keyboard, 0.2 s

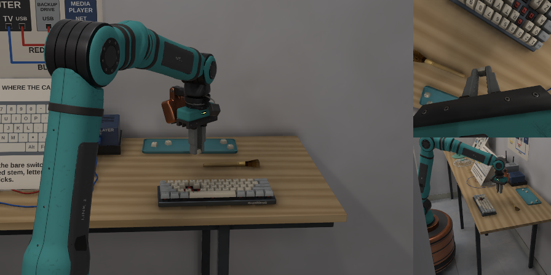R -17 640 1764, 0 100 1, -70 1 -72, 17. Base. Camera 1486, 0 33 95, 100 -1 0

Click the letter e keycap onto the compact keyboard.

> a6 f5 s41 q17 x5
